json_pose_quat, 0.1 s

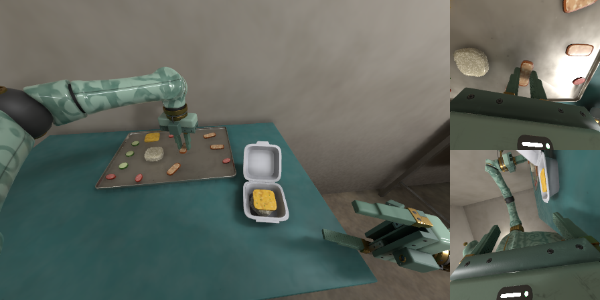R 417 -158 101, -3 100 1, 0 1 -100, 110. L 584 287 55, 0 0 -100, 18 -98 0, 21. Base. Head 17 41. Camera 231 25 400, 72 22 -66, 30 -96 0
{"right": {"position": [0.417, -0.158, 0.101], "rotation": [0.710, -0.704, -0.010, 0.012], "gripper": 0.110}, "left": {"position": [0.584, 0.287, 0.055], "rotation": [0.000, 0.996, 0.088, -0.002], "gripper": 0.021}, "base": [0.000, 0.000, 0.000], "head": [0.300, 0.723]}

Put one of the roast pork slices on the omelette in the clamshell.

{"left": {"position": [0.570, 0.261, 0.068], "rotation": [-0.001, 0.996, 0.089, -0.003], "gripper": 0.019}, "head": [0.297, 0.722]}
